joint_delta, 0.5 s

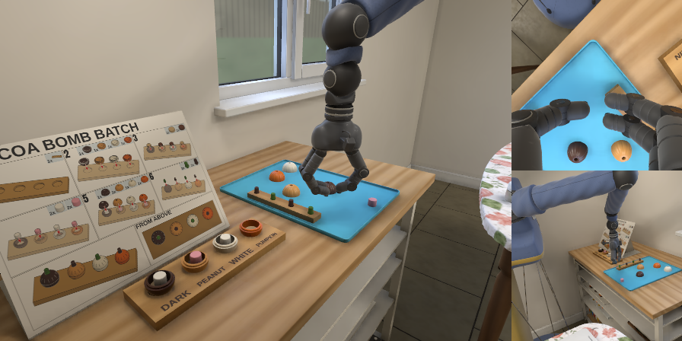R joints 102 28 -121 118 -63 -3 120, 631 -97 81, 1 0 -100, 55 84 1, 18, tips 0 -21 159, 15 19 160, -15 19 160. Torso joints 765. Base. Camera 173 450 415, 76 -54 -37, -58 -81 -1

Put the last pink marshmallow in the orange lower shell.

R504629470535492473374501t500500500i500500500m500499500 T502 B500500500
